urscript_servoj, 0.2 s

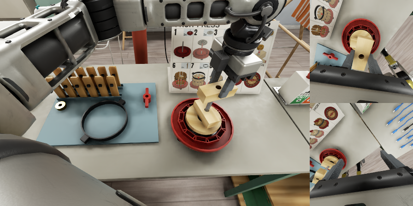R joints 108 35 -104 62 -76 94 -155, 561 -273 301, 0 0 -100, 0 -100 0, 110. L joints 88 13 -84 86 -93 96 26, 450 1 225, 0 0 -100, -73 -68 0, 40. Torso joints 460. Base. Head 26 52. Camera 108 33 527, 56 27 -78, 43 -90 0
servoj([1.8773, 0.6165, -1.8102, 1.0800, -1.3235, 1.6367, -2.6998]) # right
rq_move(0) # right
servoj([1.5354, 0.2222, -1.4582, 1.4936, -1.6146, 1.6716, 0.4460]) # left
rq_move(163) # left
set_torso([0.460])
set_base([0.000, 0.000, 0.0000])
set_head([0.4485, 0.9011])

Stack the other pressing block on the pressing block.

servoj([1.5286, 0.2298, -1.4626, 1.5003, -1.6205, 1.6650, 0.4440]) # left
rq_move(255) # left
set_base([0.000, 0.000, -0.0002])
